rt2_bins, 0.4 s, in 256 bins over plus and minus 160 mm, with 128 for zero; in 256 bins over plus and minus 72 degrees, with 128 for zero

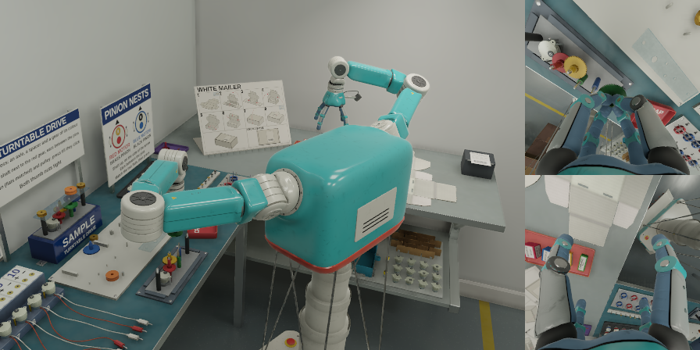R 341 -374 243, 1 1 -100, 0 100 1, 126, tips 0 -73 123, 72 0 123, 0 72 123, -72 0 123. L 320 367 103, 0 1 -100, 92 40 1, 3, tips 0 7 123, 8 0 122, 0 -9 123, -7 0 123. Base. Camera -705 1066 925, 62 -64 -46, -70 -71 5

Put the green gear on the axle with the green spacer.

0 128 128 128 128 128 128 0 128 128 128 128 128 128 128 128 128 128 128 128 87 137 134 128 128 128 255 128 130 130 132 128 131 128 124 131 124 128 132 128 128 128
